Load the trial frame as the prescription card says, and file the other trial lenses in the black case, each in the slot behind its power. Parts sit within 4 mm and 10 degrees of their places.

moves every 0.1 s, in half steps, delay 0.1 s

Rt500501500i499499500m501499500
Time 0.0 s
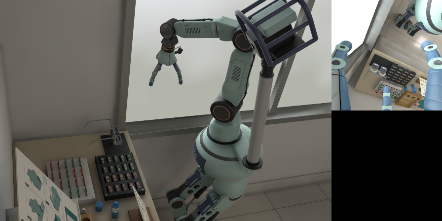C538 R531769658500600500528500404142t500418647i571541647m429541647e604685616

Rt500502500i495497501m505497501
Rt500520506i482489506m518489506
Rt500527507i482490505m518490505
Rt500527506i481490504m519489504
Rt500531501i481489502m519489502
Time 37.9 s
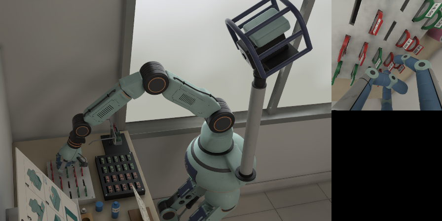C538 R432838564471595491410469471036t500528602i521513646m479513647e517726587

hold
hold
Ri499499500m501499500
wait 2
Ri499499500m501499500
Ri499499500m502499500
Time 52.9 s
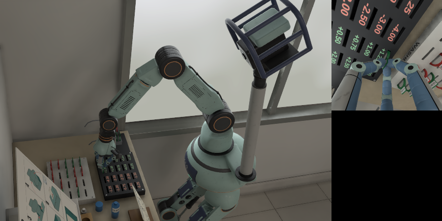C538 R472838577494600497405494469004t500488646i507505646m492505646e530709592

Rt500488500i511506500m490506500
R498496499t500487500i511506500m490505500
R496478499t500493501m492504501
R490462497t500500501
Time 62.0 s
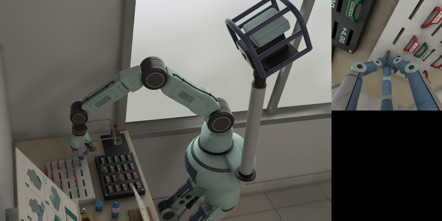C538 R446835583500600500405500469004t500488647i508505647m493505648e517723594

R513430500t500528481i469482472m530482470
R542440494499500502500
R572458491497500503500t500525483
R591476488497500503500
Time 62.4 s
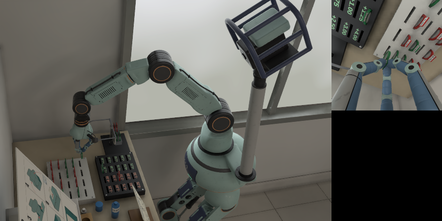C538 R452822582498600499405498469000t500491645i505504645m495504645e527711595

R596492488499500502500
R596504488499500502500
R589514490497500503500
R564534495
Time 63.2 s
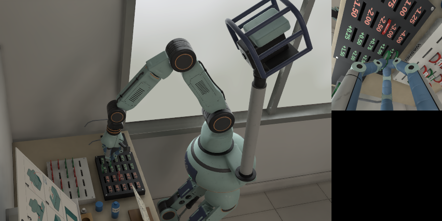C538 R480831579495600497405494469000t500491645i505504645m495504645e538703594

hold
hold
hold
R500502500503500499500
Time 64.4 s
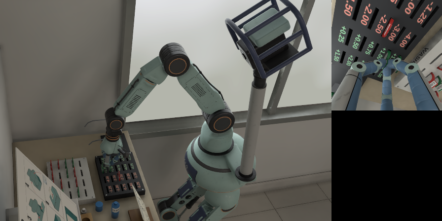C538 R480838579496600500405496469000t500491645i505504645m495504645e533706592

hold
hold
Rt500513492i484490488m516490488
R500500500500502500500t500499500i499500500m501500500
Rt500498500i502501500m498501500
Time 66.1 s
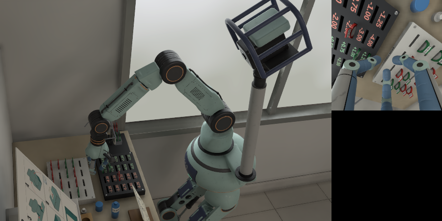C538 R464829558498600501405499469026t500479646i518511646m482510647e529713583

R448502423499500497500
R454506431
R461512442
R474516461
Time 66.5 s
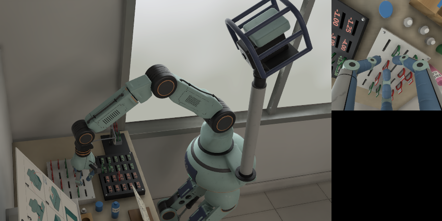C538 R454830542500600501405500469026t500479646i518511646m482510647e522725575

R485516481
hold
R499502497
hold
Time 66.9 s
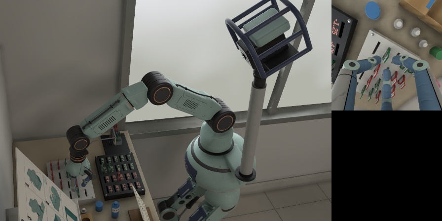C538 R452832540500600500405500469026t500479646i518511646m482510647e520728574

hold
R498512499t500505500i497498500m504498500
R498524499
R498526499t500505500i497498500m504498500
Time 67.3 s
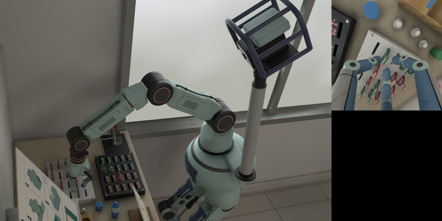C538 R452835540499600500405500469021t500482647i517510646m484509647e519729573

R500520500t500505500i496498500m505498500
R500510500t500505500i497498500m504498500
R500504500t500505500i496498500m505497500
Rt500505500i496498500m505497500
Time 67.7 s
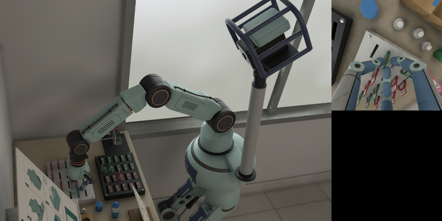C538 R452837539499600500405500469011t500488647i513508646m489507647e519731573

Rt500505500i496498500m505497500
Rt500501500i496497500m501499500
R500498500t500499499i498498500
R500484500t500511494i488492492m514491491
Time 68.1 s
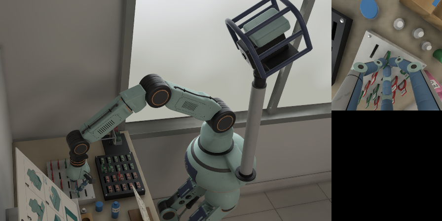C538 R452837539499600500405500469006t500489647i510506647m491506647e519731573

R500464500t500522487i477486482m526484480
R501442503t500529480i471483473m532480470
R508430509t500527481i473483476m529481473
R526438531m528480473
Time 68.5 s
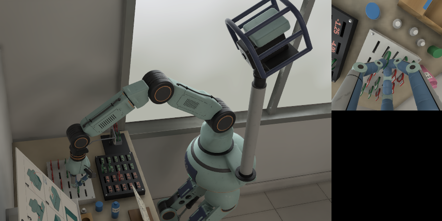C538 R452826540499600500405499469000t500492645i506505644m496505645e522724575

R546456554498500499500t500526482i473483475
R556476570497500501500m527480473
R561492573499500502500
R563500574499500502500
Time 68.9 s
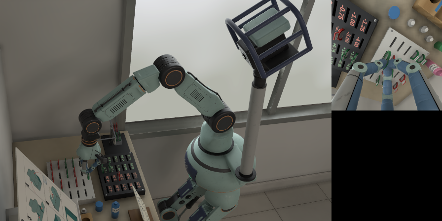C538 R464820554498600498405497469000t500492645i506505644m495505645e532710584

R561500573499500502500
R562500576
R563500574499500502500
R563506574
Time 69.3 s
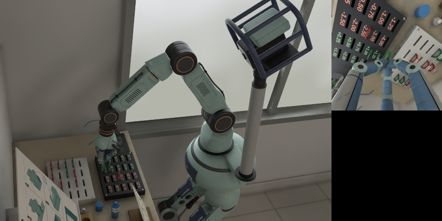C538 R478820571495600497405495469000t500492645i506505644m495505645e542700592

R557514568
R540534548500500500500m526479474
R520550525
R508548509
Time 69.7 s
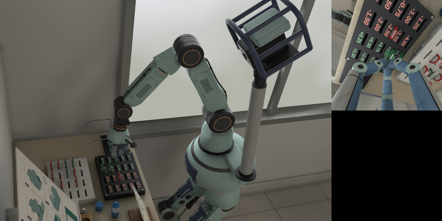C538 R487827581495600496405494469000t500492645i506505644m495505645e544698596

R501536503
R500518500
hold
hold
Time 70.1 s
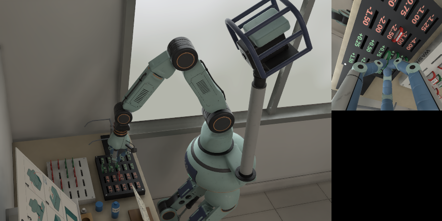C538 R487832582495600497405494469000t500492645i506505644m495505645e541700595

R502504501504500499500
R502508501508500500500
R500508500t501526482m526478474
R500508500
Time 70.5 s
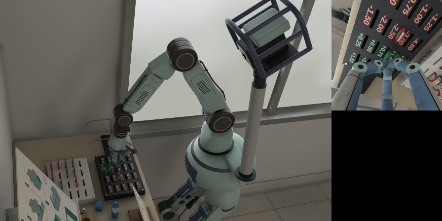C538 R487833582495600500405495469000t500492645i506505644m495505645e540701594

R500512500
R502518501
R500520500
R500518500
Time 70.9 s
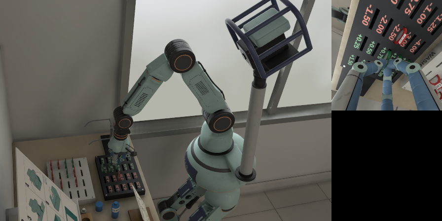C538 R487837582495600500405495469000t500492645i506505644m495505645e538703593

R500512500
Rt501526481m525477474
hold
hold
R500502500501502498500t501514492i485491489m514488489
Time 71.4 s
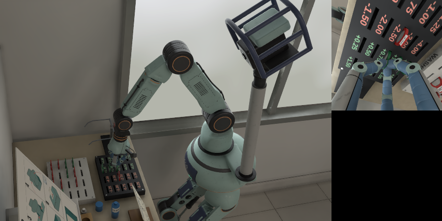C538 R487838582495600500405495469000t500492645i505505644m495504645e537703593

Rt500500501i499500500m501500500
R500502500500500500500t500498500i502501500m498501500
Rt500496500i503502500m497502500
R498500499t500490499i509504500m490505500
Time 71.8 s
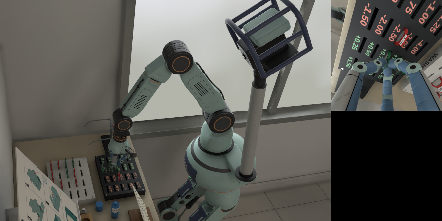C538 R487838582495600501405496469004t500489646i508506645m493506646e537704593

R496496499t500488499i509504501m489505500
R496480499t500491500i508503502m490504501
R492464498t500497501i505502502
R476458484t500500501
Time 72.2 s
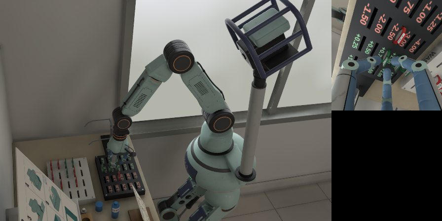C538 R486834581495600501405496469025t500478646i517510646m483511646e539702593

R454462467501500498500
R437480453i501500500
R428494448499500497500
R425500445499500497500i501500500
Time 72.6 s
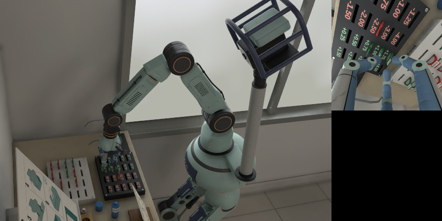C538 R473829572497600501405497469026t500479646i518510646m482511646e535706590

R425502445499500497500
R425502445
R424502447498500499500
R431506452
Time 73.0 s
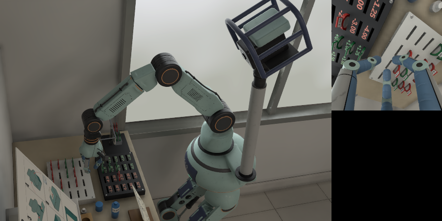C538 R455829559499600500405499470026t500479646i518511646m482511646e524717584

R442512457498500499500
R461514471
R478516485500500500500
hold
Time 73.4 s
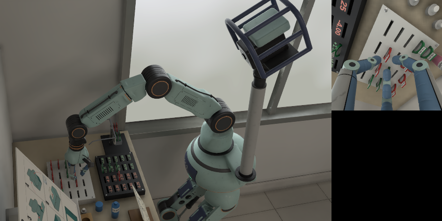C538 R448832554500600500405500470026t500479646i518511646m482511646e518727580

hold
R500500500
hold
R500502500t500505500i496498500m504497500
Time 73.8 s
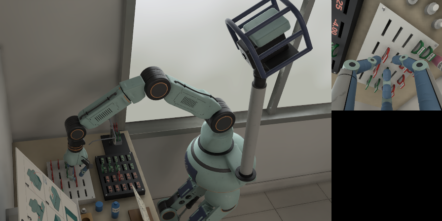C538 R447832553500600500405500470026t500479646i518511646m482511646e518727580

R500512500
R499524502t500505500i496498500
R499526502t500505500i496497500m504497500
R500522500t500505500i496497500m504498500
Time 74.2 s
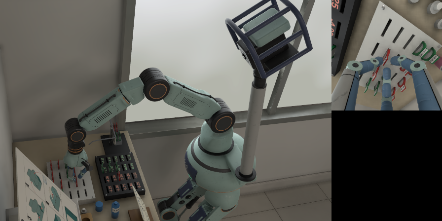C538 R447836554500600500405500469016t500484647i514508647m486508647e517729580

R500512500t500505500i496497500m504498500
R500504500t500505500i495498500m505498500
R500500500t500505500i495498500m504497500
Rt500499500i497499500m505497500
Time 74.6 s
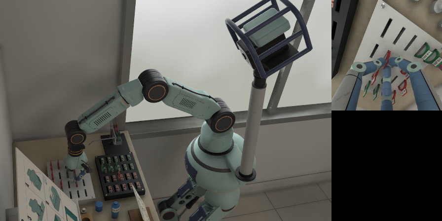C538 R447838554500600500405500469006t500490647i510506647m490506647e516730580

Rt500499499i500500499m505496499
R500498500t500499499m506496499
R500482500t500513494i487491492m512493492
R500464500t500524487i475485482m522486482
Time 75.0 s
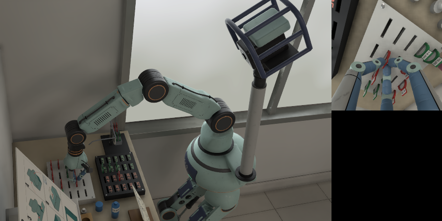C538 R447836554500600500405500469002t500489646i508505646m495504647e517729580

R504442499t500530480i467481471m529482470
R513428500t500528481m529481471
R541440502
R572460503499500502500t500526482m530482471
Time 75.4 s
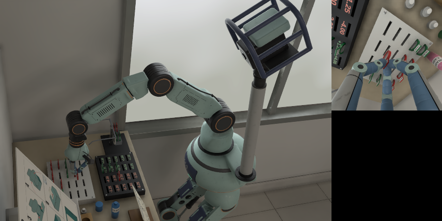C538 R454822554499600500405499470000t500492646i505505645m495504646e523720582

R591478505
R597492505497500501500
R599498505
R599498505499500502500
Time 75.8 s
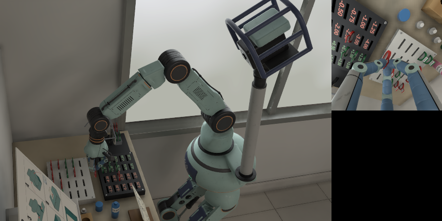C538 R472820555497600498405497469000t500492646i505505645m495504646e537706585

R599500505499500502500
R599500504
R597504505498500499500
R592514506497500501500
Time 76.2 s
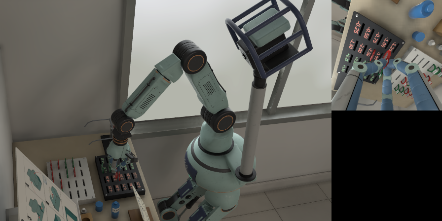C538 R497821556495600497405494470000t500492646i505505645m495504646e550696588

R563534505
R533552502
R511550499
R503536499
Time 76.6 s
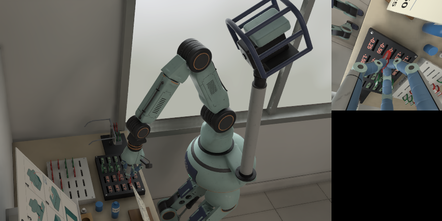C538 R503830556495600497405494470000t500492646i505505645m495504646e549697586

R502518501
hold
hold
R498500499
hold
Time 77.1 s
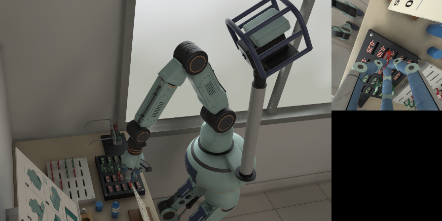C538 R504832556495600497405494470000t500492646i505505645m495504646e548698585

R499502502502498501500
R499504504502496501500
R499506504
R499508502500498500500
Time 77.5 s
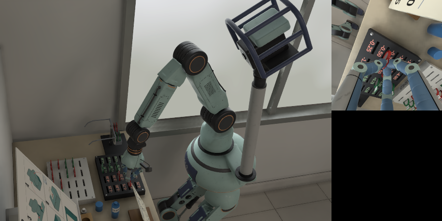C538 R503833557495600498405494468000t500492646i505505645m495504646e547699585

R500514500
R500518500
R500520500
R500520500
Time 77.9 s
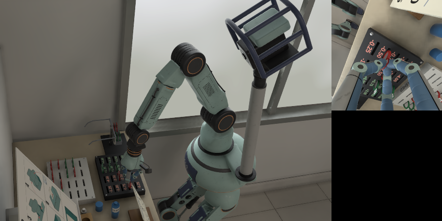C538 R503836557495600498406494467000t500492646i505505645m495504646e545701583

R500512500
hold
hold
Rt500514492i483490488m517490487
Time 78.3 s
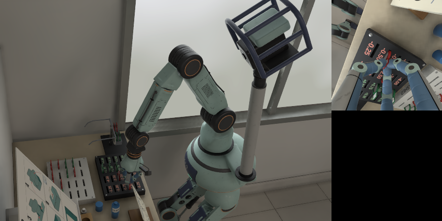C538 R503838557495600498406494467000t500492646i505505645m495504646e544701583

Rt500500499i499500500m501500500
Rt500498500i502501500m498501500
Rt500496500i503502500m497502500
R498500499t500490500i509504500m490505500
R496496499t500487500i510504501m489505500
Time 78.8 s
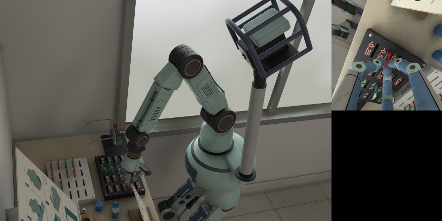C538 R503838557495600498406494467005t500488646i508507645m492506646e544701583

R496480499t500491500
R492462500t500497500i505502501
R470458503i503501500
R443462509501500498500
